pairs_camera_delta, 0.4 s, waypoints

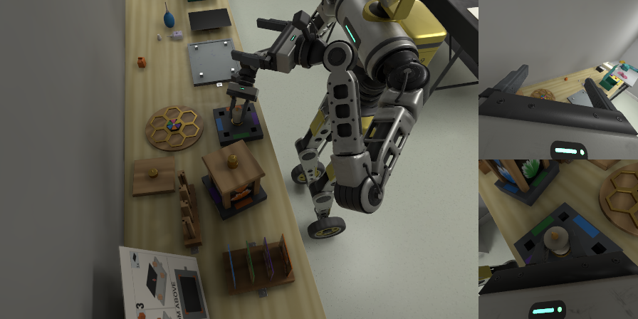R -10 -162 1185, -25 96 15, -94 -27 18, 35. L 25 -274 706, -86 -33 39, 49 -77 42, 110. Base. Camera 972, -1 -54 -84

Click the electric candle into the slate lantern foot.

R: position x=+0 y=+11 z=+14 rotation rx=+0.1 ry=+0.1 rz=+0.2 grip=-10 | L: position x=+0 y=+0 z=+0
